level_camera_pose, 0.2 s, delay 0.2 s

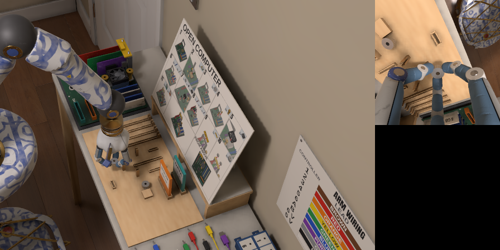R -116 1452 1003, 1 100 0, -81 1 58, 16, tips 0 -16 145, 14 8 146, -14 8 146. Base. Camera 1516, 5 78 62, 100 -6 0
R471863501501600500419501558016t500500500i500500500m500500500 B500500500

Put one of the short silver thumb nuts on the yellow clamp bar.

R471853524501600499414501551001t500518490i476486483m523487485
